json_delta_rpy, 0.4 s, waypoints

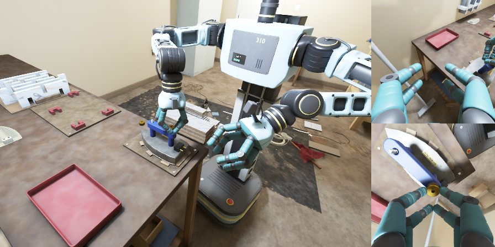R 535 -4 129, 7 10 -99, -86 52 0, 20, tips 19 -18 131, 19 18 131, -19 7 127, -19 -7 127. L 560 206 179, 72 -40 -57, -49 -87 0, 44, tips 19 30 131, 19 -30 131, -19 -30 131, -19 30 131. Base. Camera 862 369 491, -60 -57 -57, -71 70 5

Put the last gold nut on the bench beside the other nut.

{"right": {"position": {"x": -16.9, "y": 0.7, "z": -0.8}, "rotation": {"roll": 0.0, "pitch": 0.3, "yaw": 58.5}, "grip": 0.04, "thumb": {"thumb_x": 0.0, "thumb_y": 10.9, "thumb_z": -3.0}, "index": {"index_x": 1.0, "index_y": -15.9, "index_z": -6.0}, "middle": {"middle_x": 0.0, "middle_y": -2.5, "middle_z": -0.8}, "ring": {"ring_x": 0.0, "ring_y": 2.5, "ring_z": -0.8}}, "left": {"position": {"x": 0.1, "y": -0.1, "z": 0.0}, "rotation": {"roll": 0.0, "pitch": 0.2, "yaw": 0.0}, "grip": 0.40, "thumb": {"thumb_x": 0.0, "thumb_y": -0.1, "thumb_z": -0.3}, "index": {"index_x": 0.0, "index_y": 0.1, "index_z": 0.1}, "middle": {"middle_x": 0.0, "middle_y": 0.1, "middle_z": 0.1}, "ring": {"ring_x": 0.0, "ring_y": 0.7, "ring_z": -0.8}}, "base": {"forward": -0.1, "left": 0.0, "turn_left": 0.0}}
